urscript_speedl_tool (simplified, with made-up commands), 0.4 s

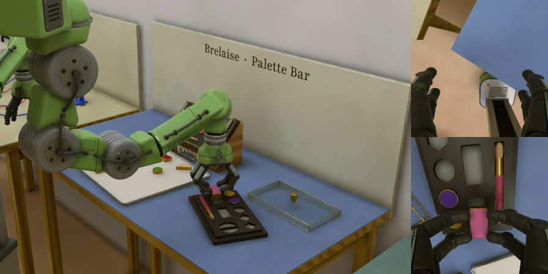R 32 730 1365, 0 100 0, -97 0 -23, 21, tips 18 -20 130, 18 18 130, -18 18 130, -18 -19 131. L -579 665 1716, 0 100 0, 96 0 -27, 126, tips 18 74 147, 18 -74 147, -18 -74 147, -18 74 147. Base. Camera 772, 0 38 92, 100 -1 0

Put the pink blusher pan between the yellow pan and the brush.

right: speedl(in_tool([0.016, -0.006, 0.014, -0.01, 0.00, -0.12]), a=5)
right: rq_move(242)
right: set_thumb([0.000, 0.000, 0.000])
right: set_index([0.000, 0.000, 0.000])
right: set_middle([0.000, 0.000, 0.000])
right: set_ring([0.000, 0.000, 0.000])
left: speedl(in_tool([0.000, 0.000, 0.000, 0.00, 0.00, 0.00]), a=5)
left: rq_move(0)
left: set_thumb([0.000, 0.000, 0.000])
left: set_index([0.000, 0.000, 0.000])
left: set_middle([0.000, 0.000, 0.000])
left: set_ring([0.000, 0.000, 0.000])
set_base([0.000, 0.000, 0.000])
